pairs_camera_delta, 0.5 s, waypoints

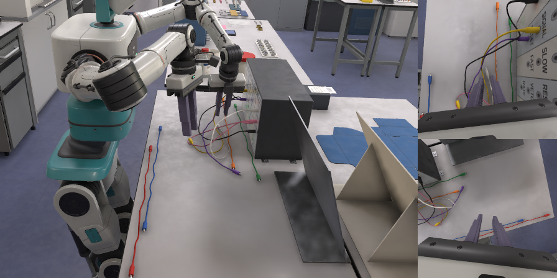R -53 -29 1122, 7 90 43, -39 43 -82, 30. L 49 -105 1534, -11 70 70, 98 -5 20, 21. Base. Camera 1593, 5 -87 -48

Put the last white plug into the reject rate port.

R: position x=+0 y=+0 z=+0 | L: position x=-9 y=+51 z=+50 rotation rx=+0.1 ry=-0.7 rz=-0.1 | base forward=+0 left=+0 turn_left=+0.0
